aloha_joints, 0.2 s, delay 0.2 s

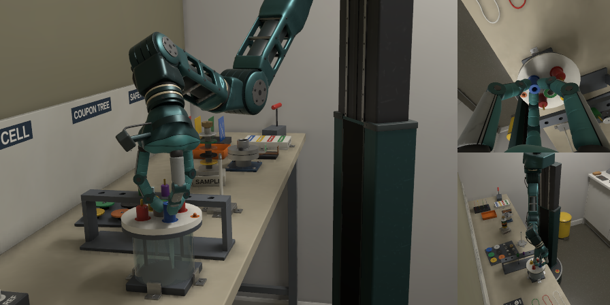R joints -40 40 77 32 -92 128, 455 384 149, 4 -1 -100, 16 -99 2, 13, tips 0 -14 151, 14 8 152, -12 7 152. Torso joints 760. Base. Camera 556 1211 423, -23 -95 -23, -97 25 -3
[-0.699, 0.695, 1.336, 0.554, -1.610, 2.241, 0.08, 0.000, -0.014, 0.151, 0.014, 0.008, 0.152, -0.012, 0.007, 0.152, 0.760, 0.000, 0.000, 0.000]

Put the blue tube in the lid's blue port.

[-0.696, 0.694, 1.340, 0.555, -1.619, 2.244, 0.10, 0.000, -0.015, 0.151, 0.015, 0.008, 0.152, -0.014, 0.007, 0.152, 0.760, 0.000, 0.000, 0.000]
